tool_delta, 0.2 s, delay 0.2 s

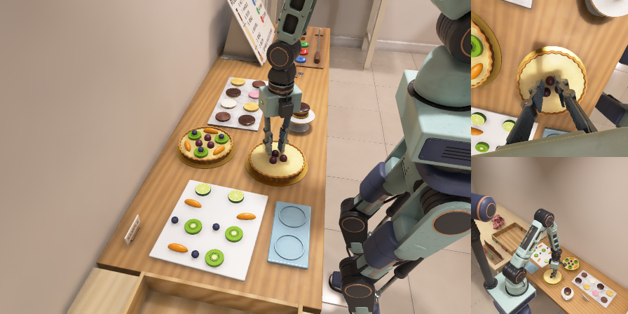R 117 621 768, 1 100 0, 95 -1 30, 26. Base. Camera 678, 0 65 76, 100 -1 0

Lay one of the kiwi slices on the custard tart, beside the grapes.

R457462472499501496527 B500500500
